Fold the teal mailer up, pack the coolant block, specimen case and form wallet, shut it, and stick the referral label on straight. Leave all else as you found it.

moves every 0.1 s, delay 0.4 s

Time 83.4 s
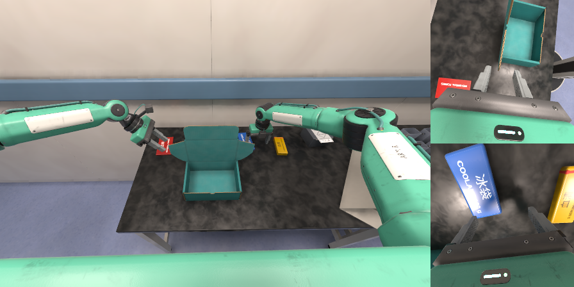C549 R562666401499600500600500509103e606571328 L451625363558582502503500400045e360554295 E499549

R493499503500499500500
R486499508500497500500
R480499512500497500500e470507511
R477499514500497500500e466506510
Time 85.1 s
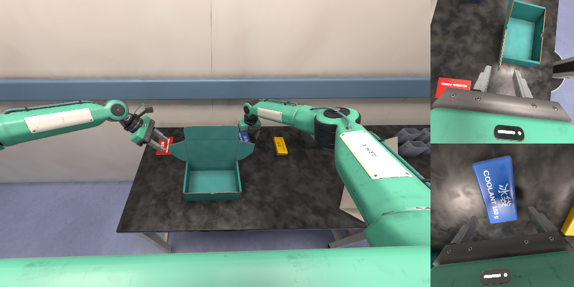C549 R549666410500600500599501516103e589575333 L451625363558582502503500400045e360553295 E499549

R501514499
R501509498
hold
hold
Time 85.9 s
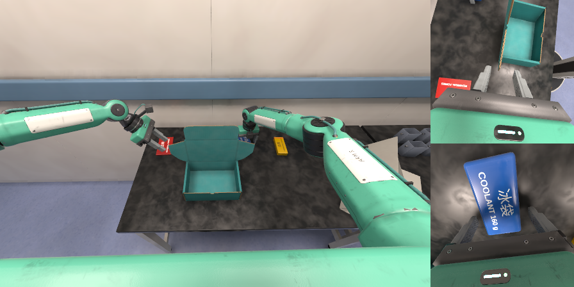C549 R549677410499600500599501516103e584582332 L451625363558582502502500400045e360553295 E499549

hold
R501499498500500500460
R501499498500500500460
R501499498500500500460
R501499498500500500460
R501499498500500500490
R501499498500500500490
R501496498500500500490
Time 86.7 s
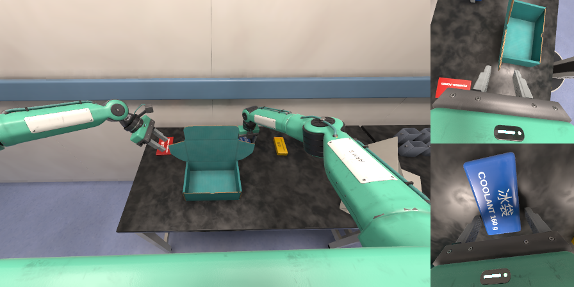C549 R549677410500600500599501516079e584582332 L451625363558582502502500400045e360553295 E499549

R501491498
R501483499
R500474499e506483503
R500471499
R501478499
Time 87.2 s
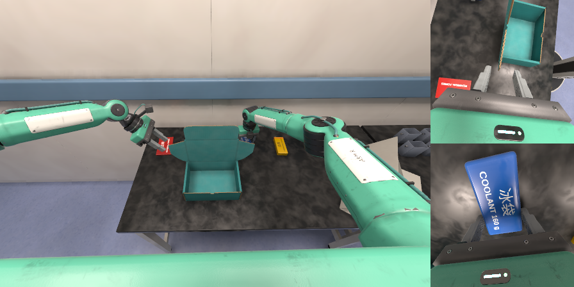C549 R549676410500600499599500516075e584582332 L451625363558582502502500400045e360553294 E499549

R500488499
R501494499
hold
R501498499501500500500
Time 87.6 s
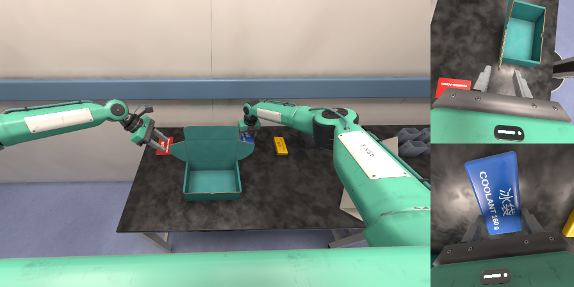C549 R549666410500600500599500516075e588575333 L451625363558582502502500400045e360553295 E499549

hold
hold
R500491498
R501481498
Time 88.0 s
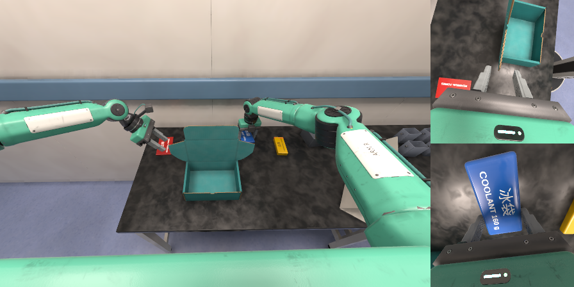C549 R549665410500600499599500516075e589573333 L451625363558582502503500400045e360553294 E499549

R501466499500499500500
R502456498500497500500e509475501
R507458495500492500500
R513467491500485501500
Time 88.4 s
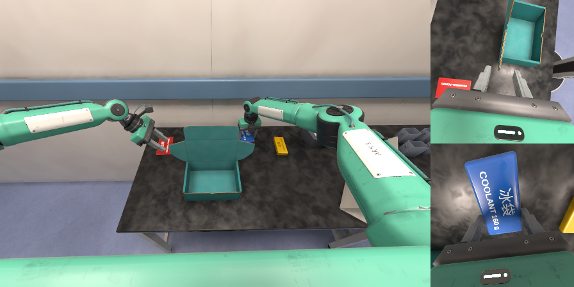C549 R549663409500600500599500516075e590573333 L451625363558582502502500400045e360553294 E499549

R520481487500476501500
R525492485500470500500
R528498483500467500500e524498491
R528498483500466500500e524495489
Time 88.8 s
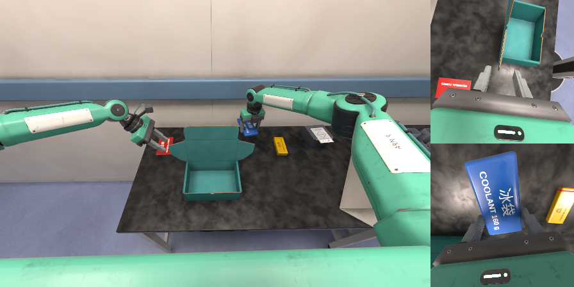C549 R551647408500600500597500525075e596563333 L451625363558582502502500400045e361553295 E499549

R527498482500466500500e524496488
R527499482500466500500e523500488
R527499482500465501500e524500486
R527497483500466501500
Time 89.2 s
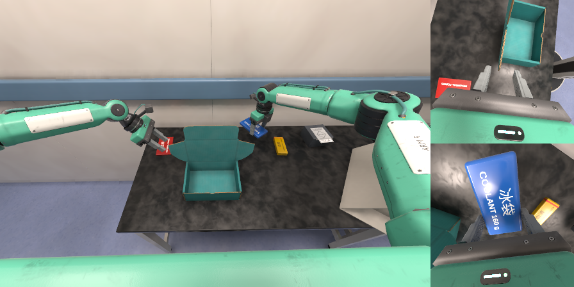C549 R561644402500600500576500565075e608559328 L451625363558582502502500400045e360554294 E499549

R526496480500468500500
R523493475500472500500
R517485467500480500500
R511477459500487500500e529486476
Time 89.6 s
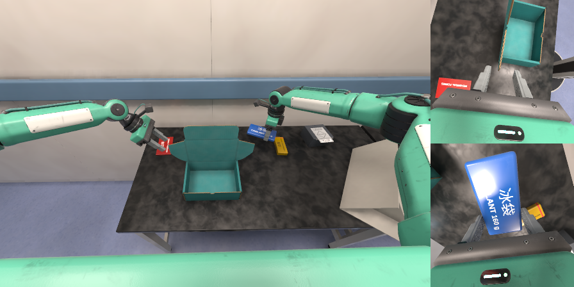C549 R572643395500600500534500594075e620558322 L451625363558582502502500400045e360553294 E499549

R505473450e528484473
R500474444e529486469
R496481440e525491471
R491488439e520494475
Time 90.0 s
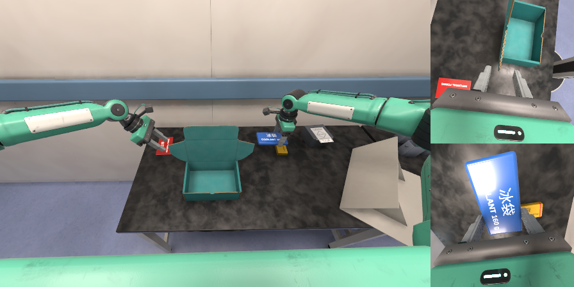C549 R581640383500600500499500600075e632556313 L451625363558582502502500400045e360554294 E499549

R484495443499500500500
R476501448
R465506462
R453509477e479504528
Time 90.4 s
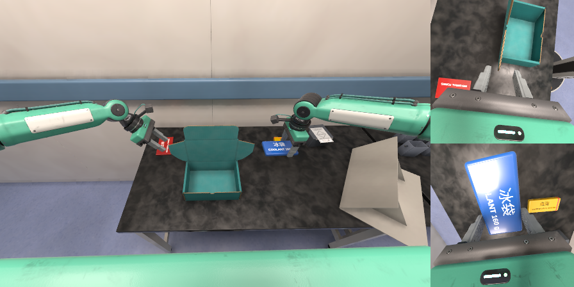C549 R580631360500600501495499600075e645550300 L451626363558582502502500400045e360554295 E499549

R443513489e464505543
R439514496e455509547
R437515498e452511546
R438515498e449513541
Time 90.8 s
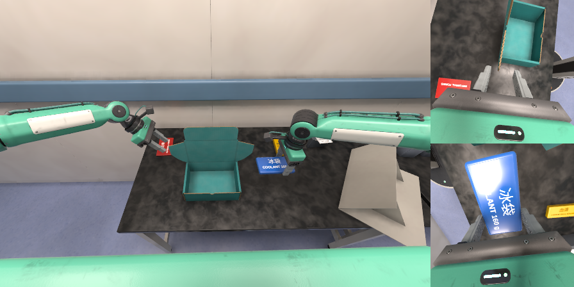C549 R568633341500600500495500600075e647551296 L451627363557582502502500400045e360554296 E499549

R437514498e445513538
R439516498e443516533
R444518501e448517526
R451518505e451517520
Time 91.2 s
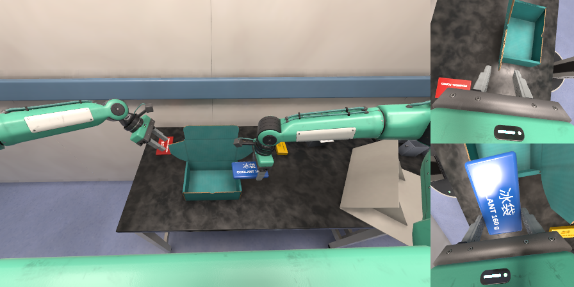C549 R543639339501600499495501600075e630553315 L451625363558582502503500400045e360554295 E499549

R464517505
R477512504
R490506502
hold
